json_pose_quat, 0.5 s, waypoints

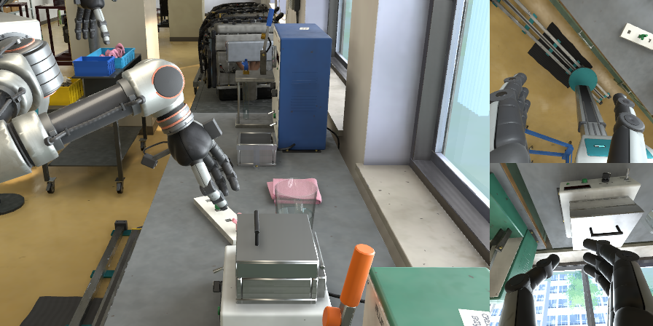R 241 -662 342, 36 -31 -88, 66 75 0, 36, tips 0 -28 145, 23 26 146, 0 26 146, -23 26 147. L 434 215 515, 0 0 -100, 0 -100 0, 126, tips 0 76 145, 23 -74 147, 0 -74 147, -23 -74 147. Base. Camera -274 -1325 735, 61 70 -37, 76 -65 0
{"right": {"position": [0.241, -0.662, 0.342], "rotation": [0.230, 0.341, 0.908, -0.084], "gripper": 0.036, "thumb": [0.000, -0.028, 0.145], "index": [0.023, 0.026, 0.146], "middle": [0.000, 0.026, 0.146], "ring": [-0.023, 0.026, 0.147]}, "left": {"position": [0.434, 0.215, 0.515], "rotation": [0.001, 1.000, 0.001, 0.000], "gripper": 0.126, "thumb": [0.000, 0.076, 0.145], "index": [0.023, -0.074, 0.147], "middle": [0.000, -0.074, 0.147], "ring": [-0.023, -0.074, 0.147]}, "base": [0.000, 0.000, 0.000]}

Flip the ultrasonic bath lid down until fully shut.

{"right": {"position": [0.239, -0.660, 0.345], "rotation": [0.227, 0.341, 0.908, -0.084], "ring": [-0.023, 0.026, 0.146]}, "left": {"position": [0.434, 0.214, 0.515]}}
